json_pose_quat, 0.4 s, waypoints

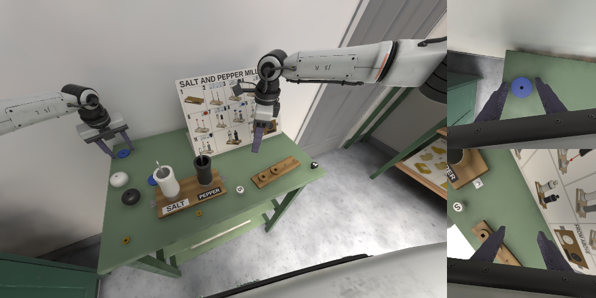R 518 -221 86, 0 0 -100, 90 -43 0, 72. L 649 308 15, 15 8 -98, 46 -89 0, 62. Base. Camera 148 -17 469, 68 -14 -72, -21 -98 0
{"right": {"position": [0.518, -0.221, 0.086], "rotation": [0.001, 0.845, 0.535, 0.000], "gripper": 0.072}, "left": {"position": [0.649, 0.308, 0.015], "rotation": [0.021, -0.968, -0.235, -0.084], "gripper": 0.062}, "base": [0.000, 0.000, 0.000]}

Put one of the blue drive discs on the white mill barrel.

{"right": {"position": [0.517, -0.221, 0.087]}, "left": {"position": [0.649, 0.307, 0.015], "gripper": 0.035}}
